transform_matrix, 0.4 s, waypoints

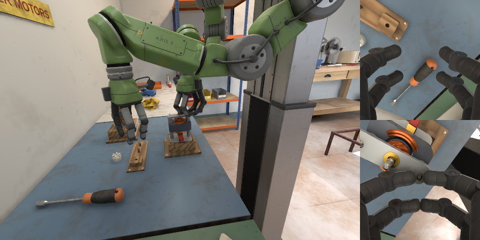R 220 29 963, 0 0 -100, -85 -53 0, 6, tips 19 -11 131, 18 11 130, -18 7 129, -18 -7 129. L 411 175 981, 0 0 -100, -54 84 0, 45, tips 18 30 146, 18 -31 147, -18 -30 146, -18 30 147. Base. Camera 311 593 1174, -8 -93 -37, -99 11 -6
right matrix: 0.533 -0.846 0.001 0.220 -0.846 -0.533 0.002 0.029 -0.001 -0.002 -1.000 0.963; gripper: 0.006; thumb: 0.019 -0.011 0.131; index: 0.018 0.011 0.130; middle: -0.018 0.007 0.129; ring: -0.018 -0.007 0.129
left matrix: -0.840 -0.543 0.001 0.411 -0.543 0.840 -0.005 0.175 0.002 -0.005 -1.000 0.981; gripper: 0.045; thumb: 0.018 0.030 0.146; index: 0.018 -0.031 0.147; middle: -0.018 -0.030 0.146; ring: -0.018 0.030 0.147
base: 0.000 0.000 0.000

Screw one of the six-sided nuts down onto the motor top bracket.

right matrix: 0.719 -0.695 0.000 0.217 -0.695 -0.719 0.000 0.026 0.000 0.000 -1.000 0.961; gripper: 0.013; thumb: 0.019 -0.015 0.130; index: 0.018 0.015 0.130; middle: -0.018 0.010 0.128; ring: -0.018 -0.011 0.128
left matrix: -0.836 -0.549 -0.003 0.411 -0.549 0.836 0.000 0.174 0.002 0.001 -1.000 0.981; thumb: 0.018 0.029 0.147; index: 0.018 -0.030 0.147; middle: -0.018 -0.029 0.147; ring: -0.018 0.030 0.146
base: -0.001 0.000 0.000
